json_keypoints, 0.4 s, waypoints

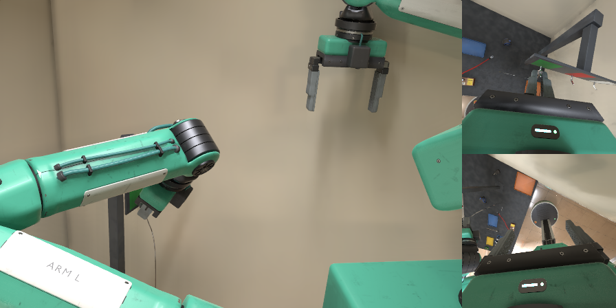R 501 28 1654, 0 0 -100, 0 -100 0, 110. L 495 383 1442, 48 34 -81, 82 -49 29, 9. Camera -308 372 1898, 91 -16 -39, -15 -99 7
{"right": {"points": [501.4, 27.8, 1774.4, 501.4, 92.8, 1654.4, 501.3, -37.2, 1654.5]}, "left": {"points": [436.6, 341.9, 1538.9, 506.4, 375.8, 1446.2, 482.7, 389.8, 1438.0]}}

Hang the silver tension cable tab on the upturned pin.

{"right": {"points": [501.2, 27.9, 1774.5, 501.3, 93.0, 1654.5, 501.1, -37.0, 1654.5]}, "left": {"points": [431.2, 333.2, 1524.0, 505.6, 381.0, 1442.4, 489.7, 391.6, 1436.5]}}
